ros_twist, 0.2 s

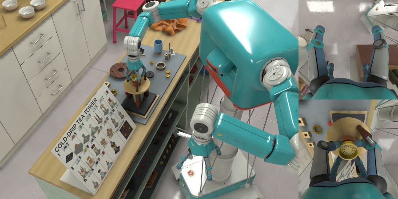R 425 -276 1015, -1 -1 -100, -1 100 -1, 44, tips 0 -29 123, 29 0 123, 0 29 123, -29 0 123. L 405 398 1213, 0 0 -100, 0 -100 0, 126, tips 0 73 123, 73 0 123, 0 -73 123, -73 0 123. Base. Camera 710 884 2118, -20 -65 -73, -94 34 -5

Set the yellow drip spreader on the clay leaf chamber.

right_twist: {linear: {x: 0.000, y: -0.001, z: -0.031}, angular: {x: 0.00, y: 0.00, z: 0.00}}
right_gripper: {position: 0.029}
right_thumb: {thumb_x: 0.000, thumb_y: 0.000, thumb_z: 0.000}
right_index: {index_x: 0.000, index_y: 0.000, index_z: 0.000}
right_middle: {middle_x: 0.000, middle_y: 0.000, middle_z: 0.000}
right_ring: {ring_x: 0.000, ring_y: 0.000, ring_z: 0.000}
left_twist: {linear: {x: 0.000, y: 0.000, z: 0.000}, angular: {x: 0.00, y: 0.00, z: 0.00}}
left_gripper: {position: 0.126}
left_thumb: {thumb_x: 0.000, thumb_y: 0.000, thumb_z: 0.000}
left_index: {index_x: 0.000, index_y: 0.000, index_z: 0.000}
left_middle: {middle_x: 0.000, middle_y: 0.000, middle_z: 0.000}
left_ring: {ring_x: 0.000, ring_y: 0.000, ring_z: 0.000}
cmd_vel: {linear: {x: 0.000, y: 0.000}, angular: {z: 0.00}}
